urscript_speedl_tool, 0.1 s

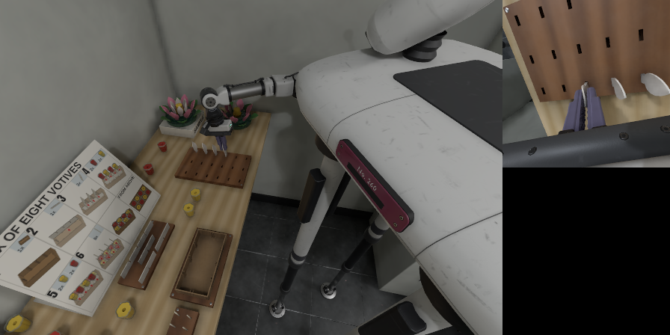R -122 698 758, 15 98 -11, -97 17 18, 6. Base. Camera 768, 0 74 67, 100 0 0

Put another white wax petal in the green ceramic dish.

speedl(in_tool([-0.025, -0.030, -0.169, -0.03, 0.03, 0.17]), a=5)
rq_move(255)
set_base([0.000, 0.000, 0.00])
